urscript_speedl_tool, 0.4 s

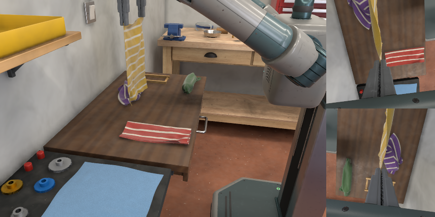R -89 143 1174, 0 100 0, -98 0 21, 2. L -135 144 969, 0 100 0, 98 0 -21, 2. Base. Camera 1333, 0 45 89, 100 -1 0

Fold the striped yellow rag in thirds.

speedl(in_tool([0.002, -0.015, 0.064, 0.00, 0.00, 0.00]), a=5) # right
rq_move(252) # right
speedl(in_tool([-0.006, 0.017, 0.062, 0.00, 0.00, 0.00]), a=5) # left
rq_move(245) # left
set_base([0.000, 0.000, 0.000])
